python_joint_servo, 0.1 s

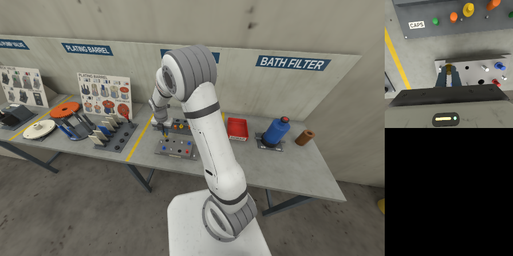R joints -24 29 109 0 42 45, 519 203 93, 0 0 -100, -37 -93 0, 11. Torso joints 514. Camera 1 135 694, 66 -13 -74, -19 -98 0
arm.servo_j([-0.417, 0.506, 1.905, -0.001, 0.731, 0.792])
arm.gripper.move(0.011)
torso.move(0.514)

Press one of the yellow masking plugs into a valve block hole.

arm.servo_j([-0.425, 0.478, 1.963, 0.001, 0.706, 0.799])
arm.gripper.move(0.000)
